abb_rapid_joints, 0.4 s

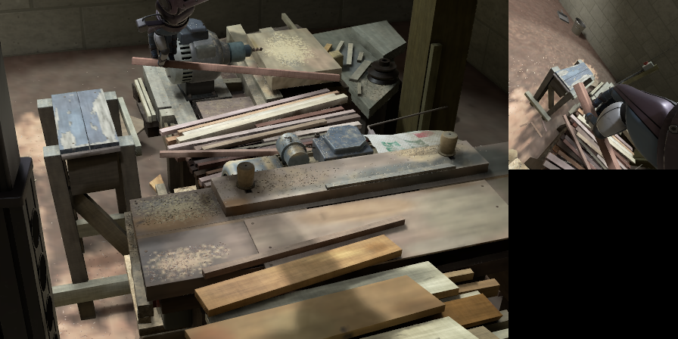R joints 31 73 -65 101 50 -28 20, 433 -329 849, 0 -7 -100, 93 36 -3, 6, tips 18 40 98, 19 63 107, 2 56 108, -12 52 104, -24 63 92. Torso joints 742. Camera -1029 -339 1506, 84 -11 -53, -12 -99 2
MoveAbsJ [31.2,73.4,-65.1,101.3,49.6,-28.4,20.3], vmax, fine, tool0;
g_MoveTo 6.4;
Set_thumb [18.3,40.3,98.0];
Set_index [18.6,62.6,106.6];
Set_middle [2.0,56.1,108.4];
Set_ring [-11.9,51.5,104.4];
Set_little [-23.5,63.3,92.1];
Set_torso [742.1];

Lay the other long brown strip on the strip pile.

MoveAbsJ [43.5,58.1,-68.1,71.6,75.9,-29.5,-12.2], vmax, fine, tool0;
g_MoveTo 0.0;
Set_thumb [18.0,67.6,74.5];
Set_index [17.6,39.9,100.2];
Set_middle [3.2,44.3,104.1];
Set_ring [-9.9,43.2,100.6];
Set_little [-22.7,63.2,92.1];
